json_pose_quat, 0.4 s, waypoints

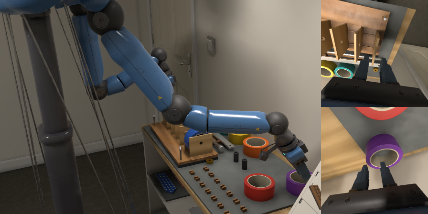R 639 -478 93, 46 -10 -88, 22 98 0, 32. L 438 238 163, 20 -1 -98, 3 100 0, 30. Base. Camera -152 -1403 814, 29 88 -37, 94 -33 -7
{"right": {"position": [0.639, -0.478, 0.093], "rotation": [0.242, 0.108, 0.964, -0.026], "gripper": 0.032}, "left": {"position": [0.438, 0.238, 0.163], "rotation": [0.101, 0.015, 0.995, -0.001], "gripper": 0.030}, "base": [0.000, 0.000, 0.000]}

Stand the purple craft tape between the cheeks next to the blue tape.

{"right": {"position": [0.647, -0.491, 0.090], "rotation": [0.244, 0.109, 0.963, -0.029]}, "left": {"position": [0.438, 0.239, 0.163]}}
